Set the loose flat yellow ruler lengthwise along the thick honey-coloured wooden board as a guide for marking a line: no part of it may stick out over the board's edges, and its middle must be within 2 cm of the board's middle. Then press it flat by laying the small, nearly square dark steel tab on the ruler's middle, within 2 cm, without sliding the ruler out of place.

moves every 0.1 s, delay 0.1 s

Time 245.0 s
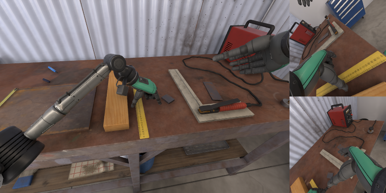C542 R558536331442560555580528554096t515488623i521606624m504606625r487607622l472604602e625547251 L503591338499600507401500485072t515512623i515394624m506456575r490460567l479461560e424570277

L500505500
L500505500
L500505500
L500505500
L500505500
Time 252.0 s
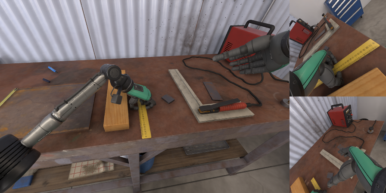C542 R558536331442560555580528554096t515488623i521606624m504606625r487607622l472604602e625547251 L498600338499600507401500487018t517476607i517432608m506456572r490460563l479461557e422573274

Lm500500497r500500497
Lm500500497r500500497l500500498
Lm500500497r500500497l500500498
L500500500
L500498500m500500497r500499497l500499498
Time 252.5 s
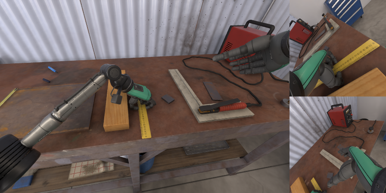C542 R558536331442560555580528554096t515488623i521606624m504606625r487607622l472604602e625547251 L498600338499600507401500487018t517476607i517432608m506456567r490460559l479461554e422573274

L501493500
L502485500m500500497l500499498
L502479501
L500473502m500499498r500499499l500499499
L495469505
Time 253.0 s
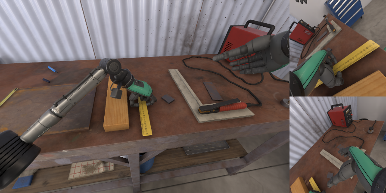C542 R558536331442560555580528554096t515488623i521606624m504606625r487607622l472604602e625547251 L499593339499600507401500487017t517476607i517432608m506456563r490459557l478459551e422571275

L486466509
L476470513r499498499l500499500
L465479517
L458491519
L454502520
